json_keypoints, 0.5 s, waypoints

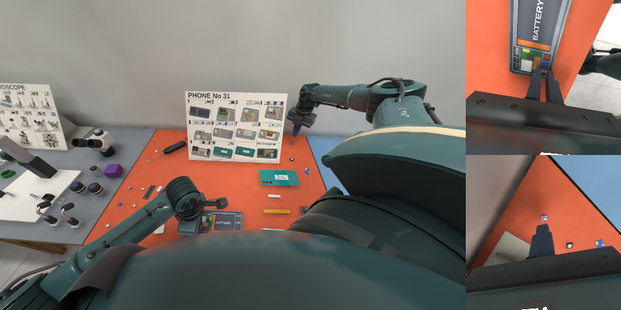R 417 -634 70, -1 -1 -100, -97 -24 1, 0. L 303 -54 34, -1 -1 -100, -78 62 0, 10. Base. Head -34 47. Camera 95 -45 558, 56 -39 -73, -56 -83 0
{"right": {"points": [417.6, -632.7, 189.9, 426.5, -631.2, 69.8, 407.1, -636.0, 69.9]}, "left": {"points": [303.7, -53.2, 153.9, 291.3, -44.8, 33.9, 314.7, -63.4, 33.9]}, "base": [0.0, 0.0, 0.000], "head": [-0.599, 0.820]}

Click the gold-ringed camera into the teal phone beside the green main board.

{"right": {"points": [417.7, -632.8, 189.6, 426.7, -631.3, 69.5, 407.3, -636.0, 69.7]}, "left": {"points": [304.1, -52.3, 152.2, 293.5, -45.8, 32.2, 313.1, -61.4, 32.2]}, "base": [0.0, 0.2, 0.000], "head": [-0.597, 0.820]}
